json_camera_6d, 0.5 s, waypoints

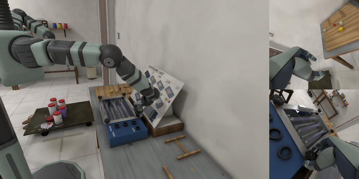R 21 150 841, -4 91 42, -57 -36 74, 23, tips 13 15 105, 13 64 105, 5 36 62, -8 34 56. L -523 -180 1152, -4 91 41, -62 30 -72, 23, tips 13 -15 105, 13 -64 105, 5 -37 62, -8 -34 55. Base. Camera 1376, 4 -91 -42
{"right": {"position": [0.021, 0.150, 0.841], "rotation": [-0.823, 0.209, -0.529, -0.567, -0.364, 0.739], "gripper": 0.023, "thumb": [0.013, 0.015, 0.105], "index": [0.013, 0.064, 0.105], "middle": [0.005, 0.036, 0.062], "ring": [-0.008, 0.034, 0.056]}, "left": {"position": [-0.523, -0.180, 1.152], "rotation": [0.780, 0.286, -0.556, -0.624, 0.301, -0.721], "gripper": 0.023, "thumb": [0.013, -0.015, 0.105], "index": [0.013, -0.064, 0.105], "middle": [0.005, -0.037, 0.062], "ring": [-0.008, -0.034, 0.055]}, "base": [0.000, 0.000, 0.000]}

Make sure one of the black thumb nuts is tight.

{"right": {"position": [0.021, 0.150, 0.843], "rotation": [-0.824, 0.209, -0.527, -0.566, -0.364, 0.739], "gripper": 0.023, "thumb": [0.013, 0.015, 0.104], "index": [0.013, 0.063, 0.105], "middle": [0.005, 0.036, 0.063], "ring": [-0.009, 0.034, 0.056]}, "left": {"position": [-0.523, -0.180, 1.152], "rotation": [0.780, 0.285, -0.557, -0.624, 0.302, -0.720], "gripper": 0.022, "thumb": [0.013, -0.015, 0.105], "index": [0.013, -0.064, 0.105], "middle": [0.005, -0.037, 0.062], "ring": [-0.008, -0.034, 0.055]}, "base": [0.000, 0.000, 0.000]}
